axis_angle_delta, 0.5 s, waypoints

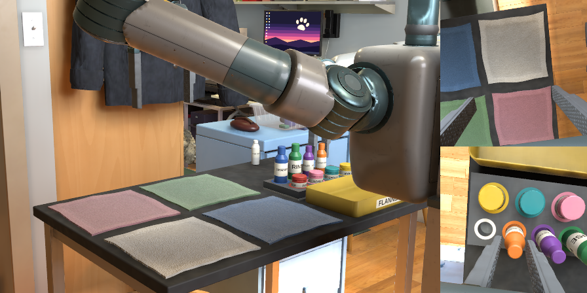R 557 -294 839, 0 0 -100, 3 100 0, 41. L 472 339 1074, 0 0 -100, 0 100 0, 128. Base. Camera -639 1108 1274, 75 -63 -22, -64 -77 1

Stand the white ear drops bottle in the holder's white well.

right position: 13.3 1.2 0.5; gripper: 4.4
left position: 0.1 0.0 -0.1
base: 0.0 0.0 0.0
